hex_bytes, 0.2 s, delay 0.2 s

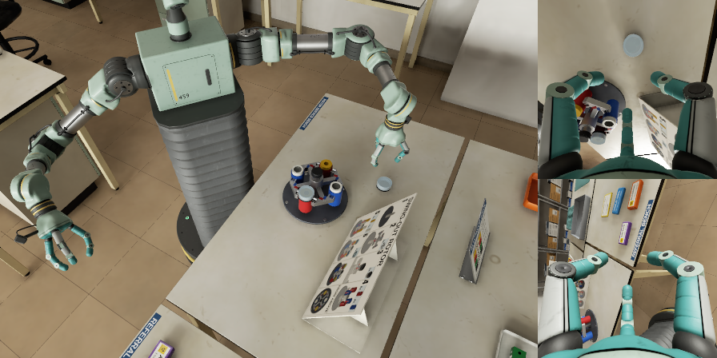R -590 927 481, 50 57 -65, -35 82 46, 63, tips 0 -39 147, 35 20 147, -35 20 147. L 360 970 875, -1 100 0, 95 1 -31, 74, tips 0 45 146, 39 -23 146, -39 -23 146. Base. Camera 1159, -3 78 63, 100 4 0

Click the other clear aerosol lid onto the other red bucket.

8008008008008008008D780080080080080080080080080080A814A1C8058047F37A2800800800800800800800800800800800800
